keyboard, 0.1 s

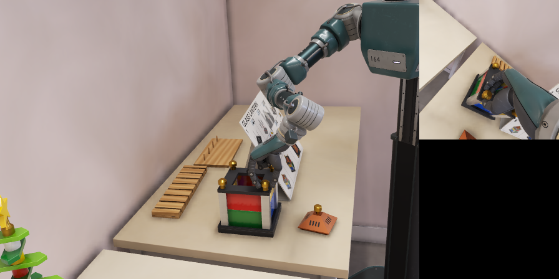R 103 553 1067, 0 100 -1, -95 0 33, 20, tips 14 30 124, 24 65 125, 6 64 125, -10 43 56, -22 41 51. Base. Camera 714, -3 36 93, 100 9 0

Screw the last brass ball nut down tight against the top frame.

> a1 w1 q11 z3 thumb 0 -1 0 index 0 1 0 middle 0 1 0
